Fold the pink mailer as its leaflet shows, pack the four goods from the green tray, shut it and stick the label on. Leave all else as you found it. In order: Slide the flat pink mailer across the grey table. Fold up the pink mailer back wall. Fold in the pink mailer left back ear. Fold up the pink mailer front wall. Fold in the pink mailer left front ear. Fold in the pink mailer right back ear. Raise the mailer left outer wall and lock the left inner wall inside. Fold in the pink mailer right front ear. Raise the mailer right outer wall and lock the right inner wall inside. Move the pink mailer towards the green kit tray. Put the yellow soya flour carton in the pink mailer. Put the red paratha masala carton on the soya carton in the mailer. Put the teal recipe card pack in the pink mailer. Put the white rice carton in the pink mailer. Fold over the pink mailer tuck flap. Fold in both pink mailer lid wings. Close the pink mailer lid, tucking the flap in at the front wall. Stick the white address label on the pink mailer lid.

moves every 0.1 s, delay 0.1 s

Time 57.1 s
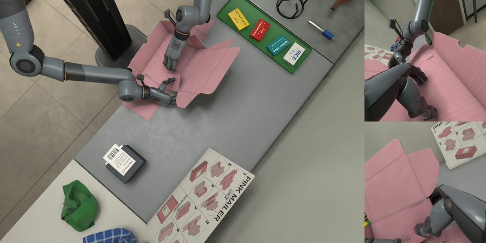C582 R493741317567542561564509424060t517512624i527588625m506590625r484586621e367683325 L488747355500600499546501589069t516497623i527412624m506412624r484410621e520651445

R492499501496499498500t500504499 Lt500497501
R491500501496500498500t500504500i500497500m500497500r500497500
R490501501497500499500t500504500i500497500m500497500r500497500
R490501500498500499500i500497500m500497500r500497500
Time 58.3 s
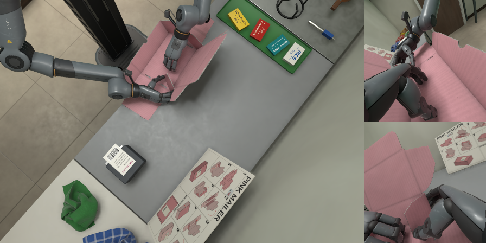C582 R482741320567545558567497426070t517503624i528590625m506588625r484588621e357684329 L488747355500600498546501589069t516497623i527412625m506412624r484410621e520651445

R494502502498499499500t500495500i501508499m500508500r499507500
R494502502498499499500 Lt501498500
R493502502498498499500t500495500i501507500m500506500r499507500
R493503502498498499500t500497500i500503500m500503500r500503500
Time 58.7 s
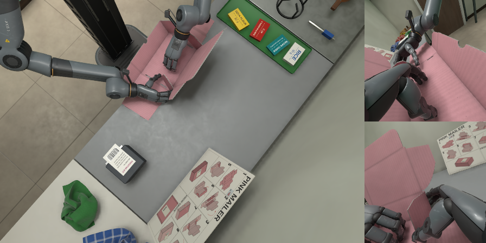C582 R480742321567546558568493427084t516497624i529600624m506596625r483595621e355683330 L488747355500600499546501589069t516497623i527411625m506411624r484410621e520651445

R493503502496497498500t500495500i500503500m500505500r500505500
R493503503494496498500
R494504505492495497500t501495499i500501500m500506500r499506500
R494505505491494497500
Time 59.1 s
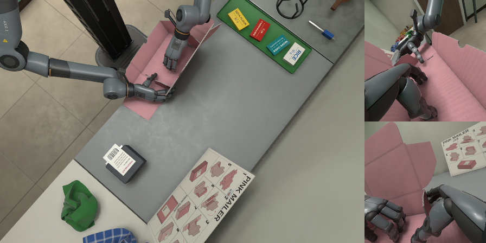C582 R476743322565549558571486431095t516492623i529607623m506601625r483601621e354682329 L488747355500600499546501589069t516497623i527412625m506411624r484410621e520651445

R497503504494496498500
R500502503497498499500t500499500i499495502
R502506505494496498500i499494502e505505503
R503510506491493496500i499492503
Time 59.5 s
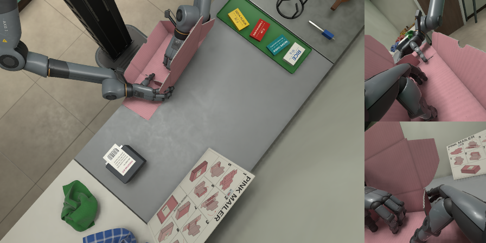C582 R475744323564552556574478436096t517489623i530610622m506605625r482604621e353682330 L488747355500600499546501589069t516497623i527412625m506412624r484410621e520651445

R503508506493494497500i499489503
Ri499488504
R502506507t493501500i499486504
Rt492502500i498485504
R503505506t491502500i498483505
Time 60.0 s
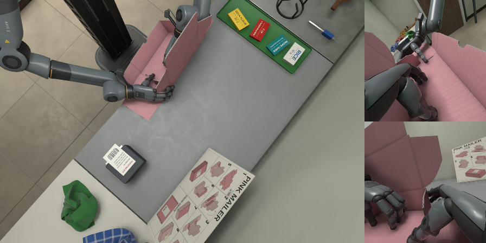C582 R475745323563554556576472441096t523488622i529608622m506605625r482604621e355682329 L487747355500600499546501589069t517498623i527413625m506412624r484410621e520651446

R505503503498495500500t489503500i498481505
R507500499498492500500t488504501
R509499498498492500500t489504500
R511499500498493500500t491503500
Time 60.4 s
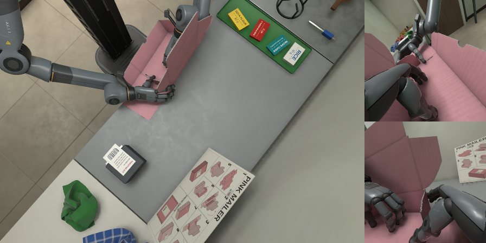C582 R477744321560553560579472445096t517489622i528598626m506605625r482604621e358680326 L487747355500600499546501589069t518498623i527413625m506412624r484410621e520651446

R511501505
R510503508498498499500t494505501i499494501
R508508508t495508502i500497500
R506513507t496509503
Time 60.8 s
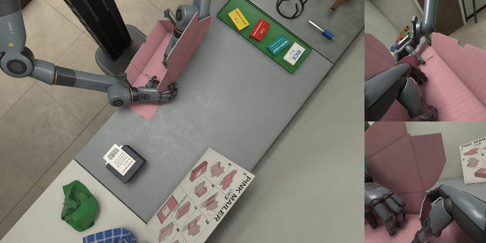C582 R480743322557554562581472449096t515484621i528593627m506605625r482604621e362679322 L487747355500600499546501589069t518498623i527413625m506412624r484410621e520651446

R504513506t496511503
Rt494511503i500499500
Rt492512503i500499501
R504509502i500498501
Rt490512503
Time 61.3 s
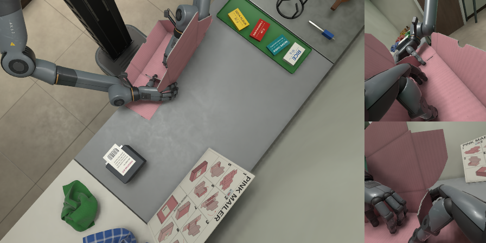C582 R480745323556554562582473449096t520486622i528597626m506605625r482604621e363679322 L487747355500600498546501589069t517498623i527413625m506411624r484410621e520651445

L498509501e500496492
Rt489514503 Le502488487
Rt488514503 Le502487486
Rt488515503 Le501489487
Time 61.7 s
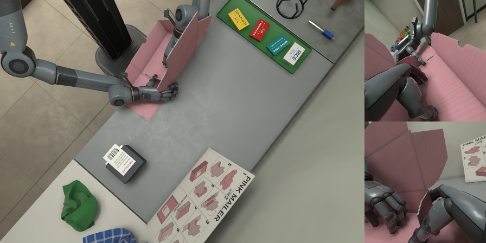C582 R480745323557554562582473449096t520486622i528597626m506605625r482604621e363679322 L487747355500600498546501589069t517498623i527413625m506411624r484410621e521648443

Rt487516503 Le500491488
Ri500495501 Le499494489
Rt487517503 Le499495490
Rt486517503i500496501
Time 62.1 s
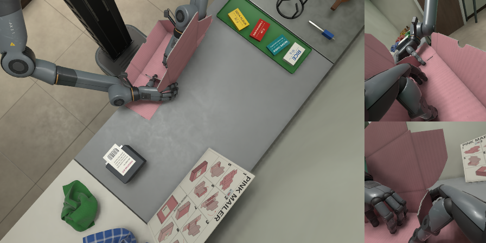C582 R480745323556554562582473449096t519486622i528597626m506605625r482604621e363679322 L487747355500600499546501589069t517498623i527413625m506411624r484410621e521643439

Rt486518503 Le499498494
Rt486518502
Rt486519502
Rt485519502
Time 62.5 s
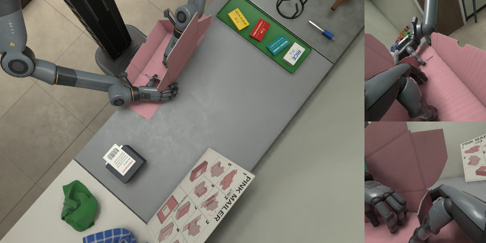C582 R480745323556554563582474449096t519487622i528599626m506605625r482604621e363679322 L487747355501600499546501589069t517498623i527413625m506411624r484410621e521641438

hold
Rt486514502i499491502
R502509501t487509500 L498505502499500501500
R502511501t486506500 L498496504494496504500
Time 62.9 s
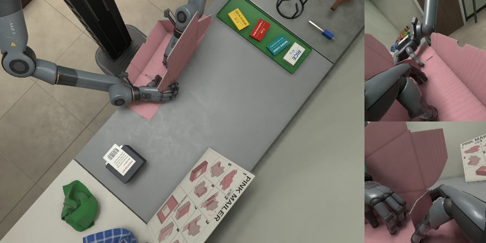C582 R480745323557553563582473449091t517493622i528597626m506605625r482604621e363680323 L487747355500600499546501589069t517498623i527412625m506411624r484410621e521641438

Rt486502499i500496501 L499486505488492506500t501499501
R501511502t485499498 L501479507485490506500
R501511502t484496496i500498500 L503478509484492506500
L504478510483493506500
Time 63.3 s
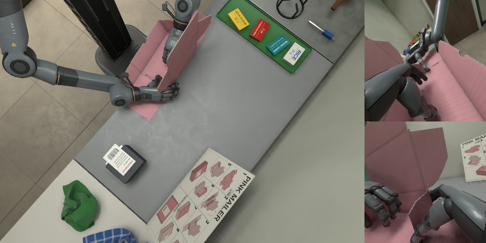C582 R481745323557553563582474449092t517491622i528595626m506605625r482604621e364680322 L486741357494599484536517592069t517496624i527411625m506411624r484410621e522649454

Ri500499500 L505480512483494506500
Ri500501500 L505481513482495505500
L505481514482495505500
Ri500501500 L506482516482495505500
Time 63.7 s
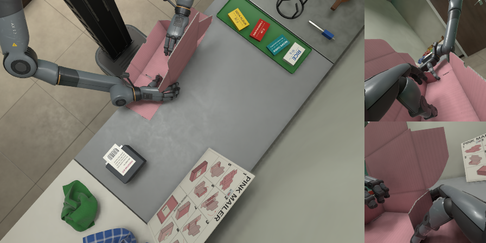C582 R481745323556554563582474449093t517490621i528595626m506605625r482604621e364680322 L487730362488589457525545586069t517496624i527411625m506411624r484410621e509666481

Ri500499500 L508485519482494504500
Ri500499500 L510488523482493503500
L511491527483492503500r500501500
L511495531483491503500t500496500i500503500m500502500
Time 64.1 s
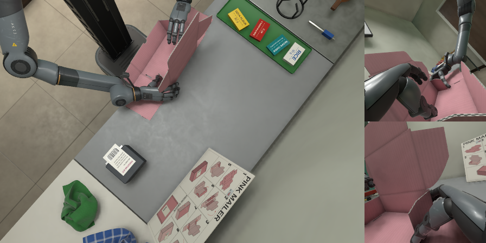C582 R481745323556554563582474449093t517490621i528595626m506605625r482604621e364680322 L490724368487576437516565575069t517496624i527411625m506411624r484410621e485680497

L510499534484491502500t500498500i500501500m500501500
L508504537485490501500t500497500i500502500m500502500r500501500
L506509540486490501500t500501500
L503516543488490500500t500499500i500501500r500502500
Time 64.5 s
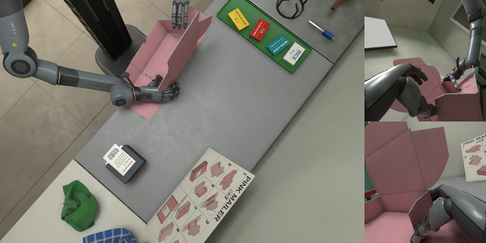C582 R481745323556554563582474449093t517490621i528595626m506605625r482604621e364680322 L494722384496557418504582557064t516493624i527413625m506412624r484411621e461684505

L499522546489490500500t501494500i500505500m500503500r500504500
R498511501 L497526547489491500500t502487500i499508500m500504500
L497528546488492500500t502481498i499512499m500507499r500504500
L498530543487493499500t501481497i499512499m500508499
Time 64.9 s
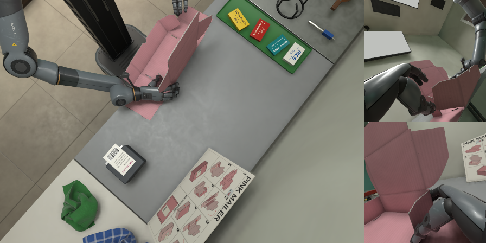C582 R481745324556554563582474449093t517491621i528595626m506605625r482604621e364680322 L494731404507542410497591542051t517485624i527419625m506416624r484415621e444684507

Ri500499501 L500533538487495498500t499506500i500498500m500502500r500504500
L503536531487497498500
Ri500499500 L506532519489498499500m500498501r500502500
Ri500499500 L512517502t500506500
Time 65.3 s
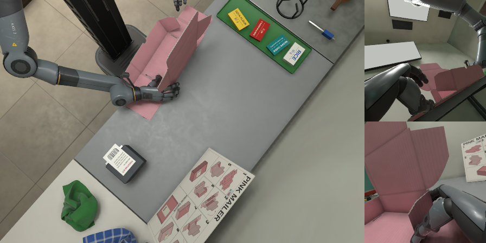C582 R481745323556554563582473449095t517490621i528598626m506605625r482604621e364680322 L494743418513526404497597526044t517482623i526421625m506420624r484418621e444689500

Ri500499500 L515505490499499500500
Ri500501499 L516500486
Ri500503499 L513493487
Ri500503499 L508478492
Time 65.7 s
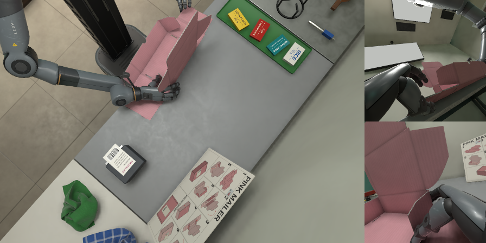C582 R482745323557553563582473449096t517488621i528598626m506605625r482604621e364680322 L500747415514521403497598520052t517487623i527419625m506419625r484419621e450694493

Ri500504499 L501465495501500500500e482488520
Ri500504499 L496459492503500500500
Ri500504499 L494460487506500501500
Ri500502499 L492463482509500501500
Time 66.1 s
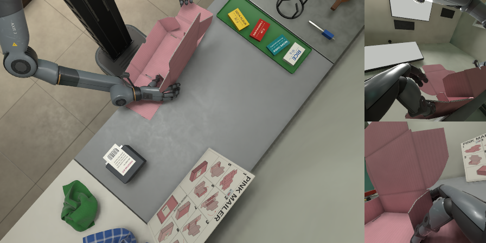C582 R481745323556554563582474449096t517489621i529604624m506605625r482604621e364680322 L500732412514525404497597524054t516489623i527419625m506419625r484419621e444689500

L490465477511500501500
L487468472511500502500t501497500
L485473469511500502500
L484478466511500502500t501496500
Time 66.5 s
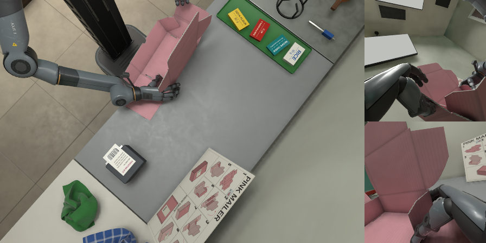C582 R481745323556554563582474449096t517490621i529602625m506605625r482604621e364680322 L496719403513539409495592538054t516489623i527419625m506419625r484419621e438682509

L484482464511500502500
Ri500503499 L482488462510500502500
Ri500504499 L488495475506500501500
L505505508497500499500t501497500
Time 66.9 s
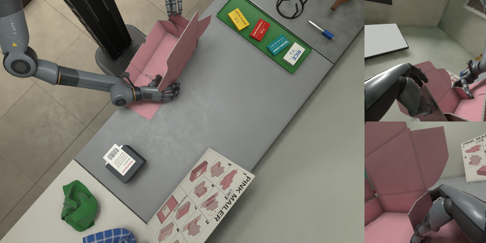C582 R481745323556554563582474449096t517490621i529602625m506605625r482604621e364680322 L488712389512554417492584553052t517488623i527419625m506419625r484419621e438681510

Ri500503499 L518515536489500498500t500498500i500501500m500501500
L519522546487500498500
L513525545489499499500r500504500
Ri500499500 L503526542492499499500t500496500i500502500m500501500r501506500
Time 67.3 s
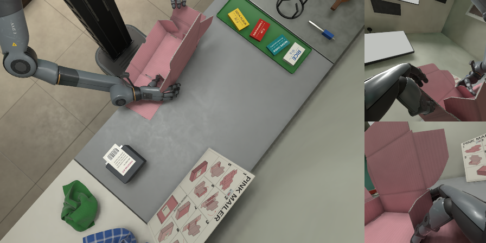C582 R481745324556554563582474449096t517490621i529607623m506605625r482604621e364680322 L493718401513543411494590542049t517485623i527420625m506420625r484419621e436680510

L494526539495500499500t501491500i500505500m500502500r500504500
Ri500498500 L487528537t501490499m500503499
L487532533t500501500i500501500m500501500
Ri500498501 L492536524t499504500i500501500m500503500
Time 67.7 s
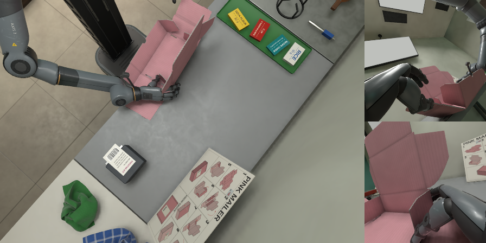C582 R481745324556554563582474449096t517490621i529605623m506605625r482604621e364680322 L490729418514537408495593537038t518477623i526424625m506422624r485424621e434679511

L500536512
L510532500
Ri500497501 L520525488
Ri500495501 L529517477
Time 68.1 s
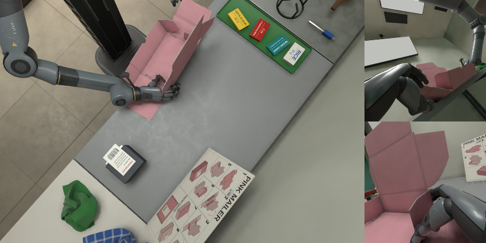C582 R481745324556554563582473449096t517490621i529605624m506605625r482604621e364680322 L491743422514536408495593536042t517482623i526424625m506424624r485423621e438684507

L528509475
Ri500495501 L517504485
Ri500496501
Ri500495501
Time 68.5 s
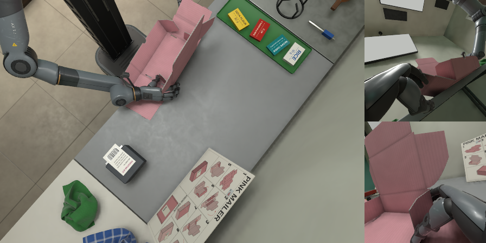C582 R481745323556554563582474449096t517490621i529601625m506605625r482604621e364680322 L500747414514537408495593536042t517482623i526424625m506424624r485423621e446690500

Ri499495501
Ri499494501
Ri499495502 L501500498e508496507
Ri499494502 Le518491512
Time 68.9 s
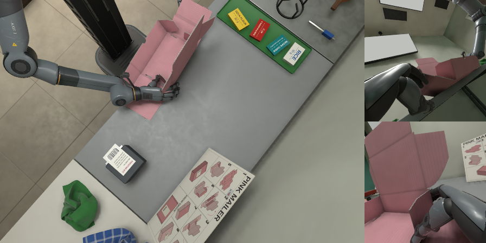C582 R481745323556554563582474449095t517490621i528597625m506605625r482604621e364680322 L500747414514537408495593537042t517482623i526424625m506424624r485423621e446690500

Le522489513
Ri499494501 Le522489511
L501500499e519491509
Le510495505
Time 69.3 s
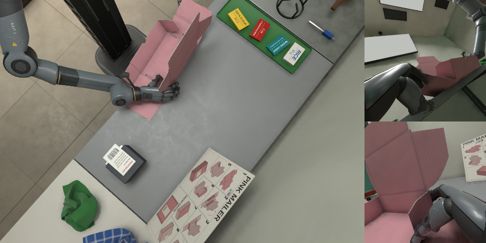C582 R481745323557554563582473449093t517489621i528593627m506605625r482604621e364680322 L499747414514537408495593537042t517482623i526424625m506424624r485423621e455686505

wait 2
Ri500499500
hold
R498512501 L501494495
R498514501 L501481488500499500500
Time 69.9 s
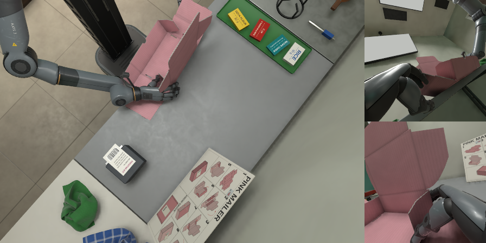C582 R481745323557554563582474449092t517490621i528593627m506605625r482604621e364680322 L499747414514537408495593537042t517482623i526424625m506424624r485423621e458685506

R497515501t495502502i500504500r500496500 L500474483503501500500
R496515502t498506503m500499500r501492500 L500474481507506501500
R496515504t498510504i500500499m500498500 L499478484509504502500t500502500i500497500m500497500r500498500
R498513505t494514503i500494500m500496500 L496483491508497502500
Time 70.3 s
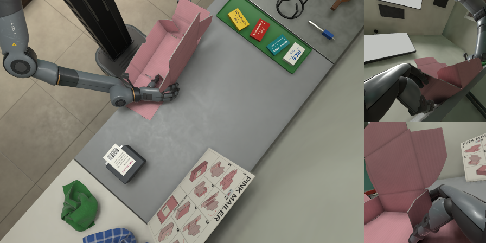C582 R480746323556554563582474449093t523491623i528598626m506604625r483601621e364679322 L499737408510542410496591541041t517482623i526424625m506424624r485423621e458680511

R498511505 L493487496506490502500t500505500i501494500m500495500r500496500
R497511505t491512502i500497500 L492489498505486502500i501494500
R498511505t491511501i500497500m500498500r500496500 L492489498505484501500t500505500i501493500m500496500r500495500
R498511505 L492490498505484501500t500504500i501493500m500497500
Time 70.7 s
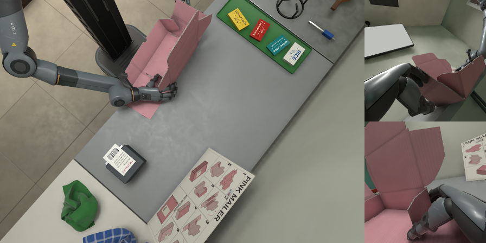C582 R479746324556554563582473450084t527498625i528595626m506601625r483599621e363680322 L496731406519551416488586550050t517486623i527420625m506420624r484420621e448676516

R498511505t490510501i500494501m500498500r501494500 L492490496505485502500t500505500i501493500m500496500r500495500
R497511505m500498500 L491490494504487502500i501493499m500496500
R497512505 L490491491503492502500t500504500i501494499m500495500r500496500
R496512506 L489492486501497503500t500504500i501494499m500496500r500496500
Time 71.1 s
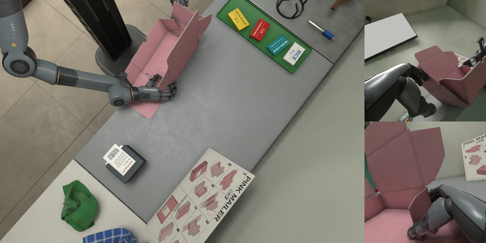C582 R479747324556554563582472450081t528500625i528596625m506599625r483600620e363680323 L493727405535558427474582552060t516491623i527413625m506416624r484415621e427675513

L488492483500499504500t500505500i501495500m500496500r500496500
L488492483500500504500t500504500i501494500m500496500r500496500
R497512504 L488494486501500504500t500504500m500496500r500496500
L490497490503498505500t500504500i500495500m500496500r500496500
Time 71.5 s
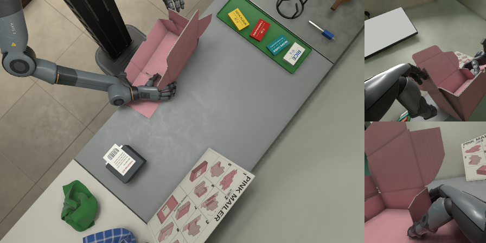C582 R478747325556553563582472450080t528501626i528597625m506598625r483600620e362680323 L488723399535561428468579552071t516496623i528407624m506411624r484411621e419675510

L492500493504497506500t501505500i500496500m500496500r500496500
L492501495504498507500t501505500i500495500m500495500r500495500
L492501495505498507500t500504500m500496500
L492500495505498507500t500505500i500495500m500495500r500495500
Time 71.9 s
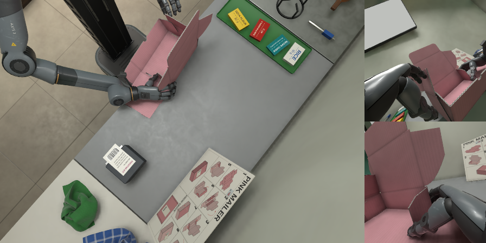C582 R478747325556553563582472450080t529501626i528597625m506598625r483600620e362680323 L484722396532567433460574555081t517501623i528402624m506406624r483406621e413674507

L492500494504498506500t500504500i500496500m500496500r500496500
L492500494504497506500t500505500i500495499m500495500r500495500
L492501493503497508500t500504500i500496499m500496500r500496500
L491504491501498511500t500503499i500496498m500496500r500496500
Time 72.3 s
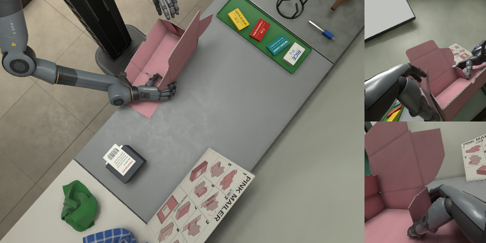C582 R478747325556554563582472450080t529501626i528597625m506598625r483600620e362680323 L480723394527574439451566557092t517507623i529397624m506400625r483400621e405672502

L490505489498498511500t501500500i500499500m500499500r500499500
L492505489496497508500t500499500i500501500
L494506490495495505500t500496501i499506502r500504499
L495505491495494502500t500492502i499508502m500502500
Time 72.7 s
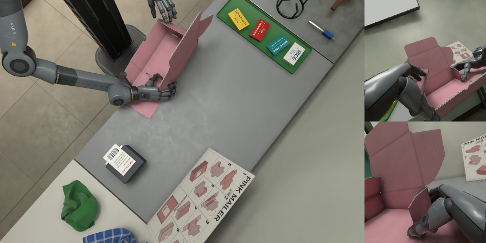C582 R478747325556554563582472450080t529501626i528597625m506598625r483600620e362680323 L476724391520576438440559554096t517509623i529394623m506397625r482397622e401672497

L497504493495496499500t500488502i499510502m500503500r500504500
L500504495496501496500t500486502i499510502m500504500r500502500
L503504497497504494500t500492501i499507502r500504500
L504503498497504493500t500497500i500505501m500501500
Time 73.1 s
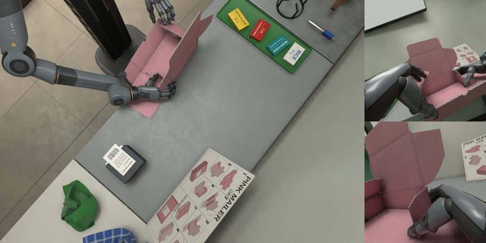C582 R478747325556553563582472450080t529501626i528597625m506598625r483600620e362680323 L475725388523571434436562545083t517500625i528400625m506399624r483401621e399672494

L503503497496504493500t500501499r500503500
L503503497496504493500t500500499i500504500m500501500
L503503497497504493500t500497500i500504500m500502500r500502500
L504502497497504493500t500494500i500506500m500503500r500502500
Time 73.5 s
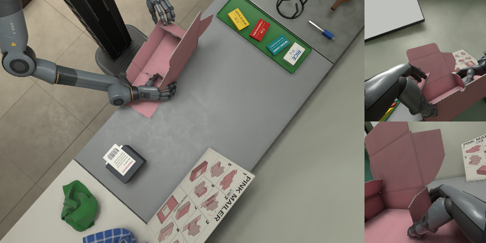C582 R478747325556554563582472450080t529501626i528597625m506598625r483600620e362680323 L476725387526564428446572544077t517496625i528404625m506401624r483405621e406676498

L504502497496504492500t500493500i500507500m500504500r500503500
L504502497496504492500t500498499i500504500m500502500r500503500
L504503497497504493500i500503500m500502500r500504500
L504503497497504493500t499500499i500504500m500503500r500504500
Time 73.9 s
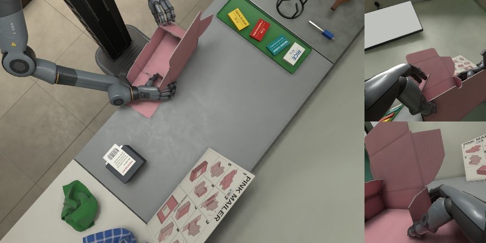C582 R478747325556554563582472450080t529501626i528597625m506598625r483600620e362680323 L478726386529556423457580542067t518490625i528408625m506405624r483408621e414680500

L504502497496504493500t499498500i500505500m500504500r500504500
L504502496496504493500t499497500m500504500r500504500
L504502496496504493500t499496500i500505500m500504500r500504500
L504502497497504493500t499496500i500505500r500504500
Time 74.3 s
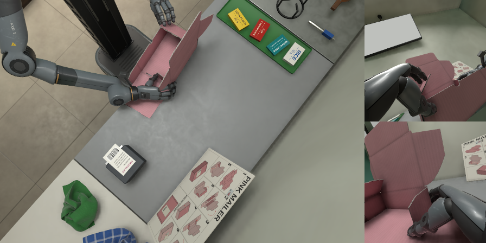C582 R478747325556554563582472450080t529501626i528597625m506598625r483600620e362680323 L479726385530548418468586539064t518490624i527410625m506409624r484413621e421683501

L503502497498503494500t500496500i500505500m500503500
L502501497499501497500t500496500i500505500r500503500
Li500505500m500502500
Lt499495500i500505500m500502500
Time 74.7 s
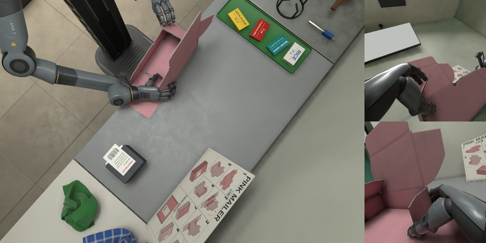C582 R478747325557553563582472450080t528502626i528598625m506598625r483600620e362680323 L480726385530543415476590537060t518489624i527413625m506412624r484417621e426685501

Li500505500r500501500
L502501498501502500500i500505500r500501500
R498514504 L503502499504506500500
L505502500506509501500
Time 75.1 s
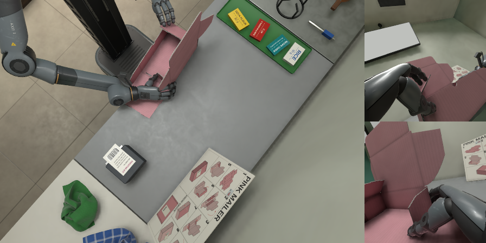C582 R478747325557553563582472450080t529502626i528598625m506598625r483600620e362680323 L480726384529544415476589538059t517489624i527413625m506414624r484418621e426685502

L506501500506509501500t499495499i500506500m500501500r500501500
L505502499508509501500
L503502496512509502500
L502502493514510502500t499496500i499507500m500503500r500503500
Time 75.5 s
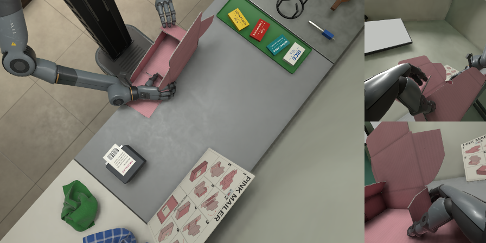C582 R478747325557553563582471450080t529501626i528598625m506598625r483600620e362681324 L480727385517552416480585549055t519485624i527414625m506414625r484419621e436684507

L502502493515510502500
R498514503 L502503493515509501500t499496500i500505500m500503500r500503500
L501503492515508501500t499495500i500505500m500503500r500503500
L501504493515505501500i500505500
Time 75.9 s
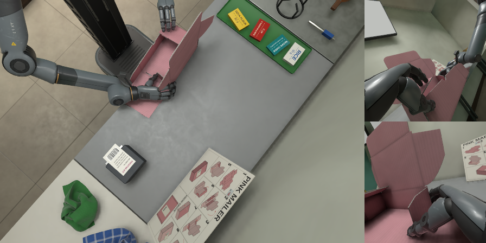C582 R478747325557553563582471450080t529501626i528598625m506598625r483600620e362681324 L480728383505569428487572568049t519483624i527419625m506417625r485422621e450681511

L501505493516501499500t499495499m500503500r500503500
L501506494517498498500t499495499i500504500m500503500r500503500
L501506494518497498500
L501507494518497499500t499496500i500503500m500502500r500501500
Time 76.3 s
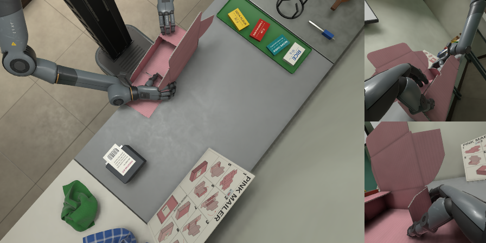C582 R478747325557553563582471450080t529501626i528598625m506598625r483600620e362681324 L480730382504586449489551585041t519479623i526424625m506421625r485424621e458680510

L502508493517496502500
L504510492517495503500t499498500i500501500e508514481
L504511493517494504500t498502500i500498500r500499500
L505511493516494504500t498506500i500496500m500499500r500497500
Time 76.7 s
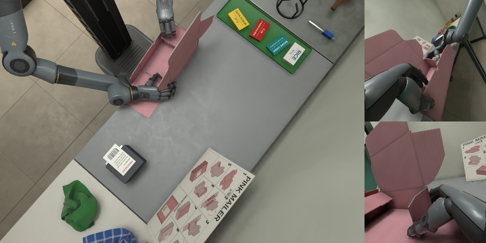C582 R478747325557553563582471450080t529501626i528598625m506598625r483600620e363681324 L480733381506596473483528595038t519479623i526426625m506422625r485425621e461685505

L505511494516493505500t498506500i500495500r500497500
L505509496512495504500t498505500r500497500
L503506497506497502500t498503500r500498501
L501503499502499501500t498502500
